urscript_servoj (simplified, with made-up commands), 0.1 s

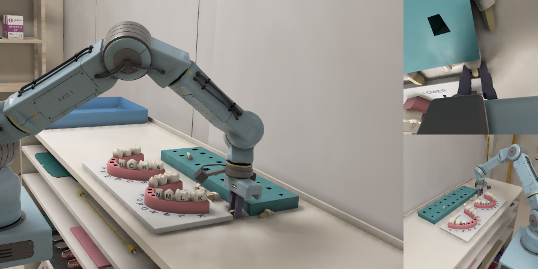R joints 43 49 28 87 -45 63 -21, 573 -256 15, -5 0 -100, -2 -100 0, 14. Torso joints 495. Base. Camera -87 -1200 471, 50 84 -23, 87 -50 6
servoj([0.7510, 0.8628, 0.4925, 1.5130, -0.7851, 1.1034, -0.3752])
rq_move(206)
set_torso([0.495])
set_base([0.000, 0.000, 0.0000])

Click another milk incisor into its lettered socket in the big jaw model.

servoj([0.7518, 0.8573, 0.4937, 1.5118, -0.7837, 1.1104, -0.3802])
rq_move(254)
